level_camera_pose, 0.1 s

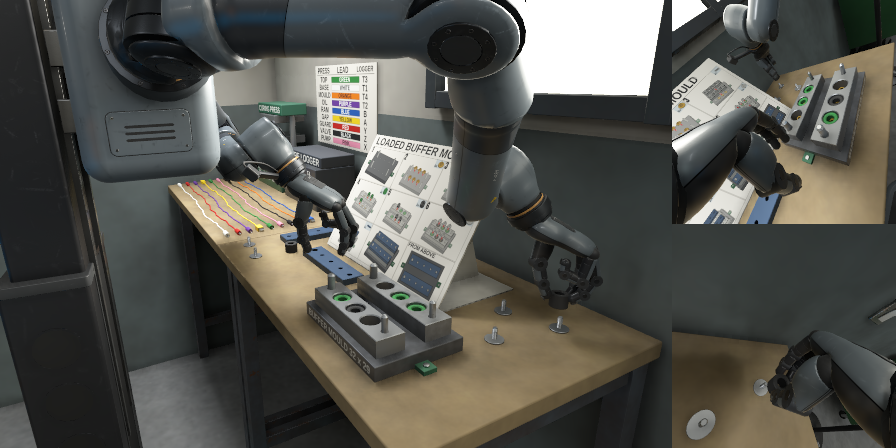R 348 337 675, 1 100 -1, 98 -2 -18, 21, tips 17 26 123, 25 63 125, 6 62 124, -13 41 58. L -29 302 815, 3 100 -2, -98 4 21, 51, tips 17 -13 124, 27 -80 125, 6 -80 125, -13 -41 67. Base. Camera 409, -1 30 95, 100 3 0
R587584419501600499598498482021t500500500i500500500m500500500r500500500 L493575454503600498402504521051t500500500i500500500m500500500r500500500 B500500500

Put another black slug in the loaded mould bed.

R582584419501600499599498489006t501513497i499491498m500496499r500500499 L491577459504600499402504518051t500501500r500500499
